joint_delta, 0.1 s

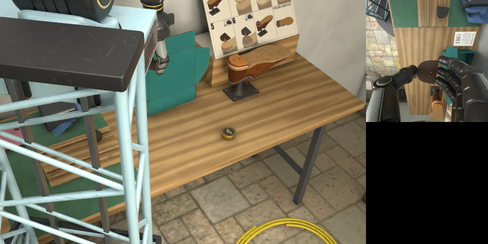R joints 3 56 0 122 -8 3 -30, 553 -27 324, -1 -1 -100, 82 57 -1, 47, tips 0 -36 176, 30 34 178, 0 35 178, -30 34 178. Torso joints 953. Base. Camera -554 -277 1095, 74 10 -67, 16 -99 2

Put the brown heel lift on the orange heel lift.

R551493501445550562550485t500510498i500495499m500494499r500494499 B500500500
